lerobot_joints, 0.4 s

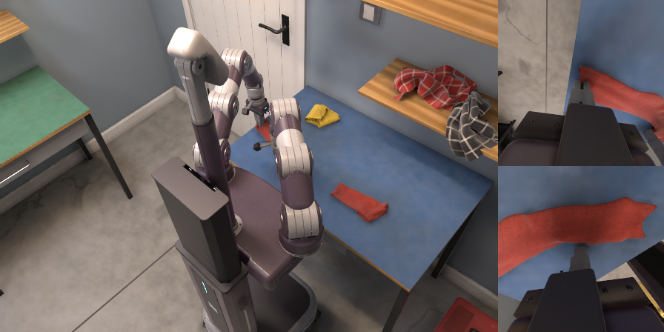R joints -51 44 23 83 0 30 84, 336 148 783, -1 0 -100, -56 -83 0, 0. L joints 28 58 -3 93 6 33 -31, 465 391 786, 0 -6 -100, 3 -100 6, 4. Torso joints 655. Base. Camera -427 -601 2066, 41 51 -76, 71 -70 -9
{"right_j1.pos": -50.6, "right_j2.pos": 43.7, "right_j3.pos": 23.2, "right_j4.pos": 83.0, "right_j5.pos": 0.3, "right_j6.pos": 30.2, "right_j7.pos": 84.3, "right_grip.pos": 0, "left_j1.pos": 28.0, "left_j2.pos": 58.4, "left_j3.pos": -2.9, "left_j4.pos": 93.1, "left_j5.pos": 5.6, "left_j6.pos": 33.0, "left_j7.pos": -30.8, "left_grip.pos": 4, "t1.pos": 655.3, "forward.pos": 0.0, "left.pos": 0.0, "turn_left.pos": 0.0}

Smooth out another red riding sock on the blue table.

{"right_j1.pos": -50.6, "right_j2.pos": 44.1, "right_j3.pos": 23.4, "right_j4.pos": 82.8, "right_j5.pos": 0.3, "right_j6.pos": 29.8, "right_j7.pos": 84.2, "right_grip.pos": 0, "left_j1.pos": 28.0, "left_j2.pos": 58.3, "left_j3.pos": -2.9, "left_j4.pos": 93.1, "left_j5.pos": 5.3, "left_j6.pos": 32.7, "left_j7.pos": -30.5, "left_grip.pos": 2, "t1.pos": 655.3, "forward.pos": 0.0, "left.pos": 0.0, "turn_left.pos": 0.0}
